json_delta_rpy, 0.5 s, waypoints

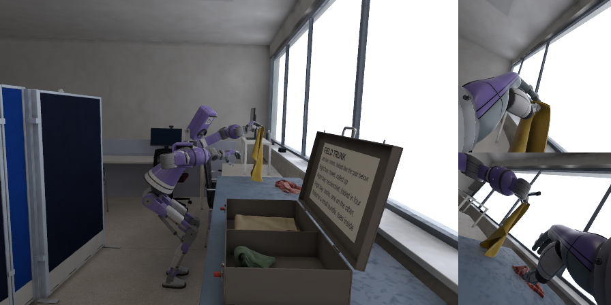R 438 -234 222, 55 45 -70, 54 45 71, 50, tips 15 14 124, 21 79 125, 4 79 125, -13 80 122. L 653 137 444, 92 30 -26, 5 -74 -67, 0, tips 18 -47 122, 24 -58 126, 4 -55 124, -12 -51 122. Base. Camera 350 -2322 543, 2 99 -12, 100 -2 3

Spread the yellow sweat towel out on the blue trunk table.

{"right": {"position": {"x": 0.0, "y": -0.1, "z": 0.1}, "rotation": {"roll": 0.1, "pitch": 0.0, "yaw": 0.0}, "thumb": {"thumb_x": 0.1, "thumb_y": -0.6, "thumb_z": 0.0}, "index": {"index_x": 0.0, "index_y": -0.1, "index_z": 0.0}, "middle": {"middle_x": 0.0, "middle_y": 0.1, "middle_z": 0.0}, "ring": {"ring_x": 0.0, "ring_y": 0.2, "ring_z": 0.0}}, "left": {"position": {"x": 44.4, "y": -39.8, "z": 22.5}, "rotation": {"roll": -0.3, "pitch": -4.3, "yaw": 8.4}, "thumb": {"thumb_x": 2.9, "thumb_y": -27.9, "thumb_z": -16.7}, "index": {"index_x": -4.8, "index_y": 21.6, "index_z": -10.1}, "middle": {"middle_x": 0.7, "middle_y": 8.5, "middle_z": -4.4}, "ring": {"ring_x": 0.0, "ring_y": -0.8, "ring_z": 0.0}}, "base": {"forward": 0.0, "left": -0.1, "turn_left": 0.0}}
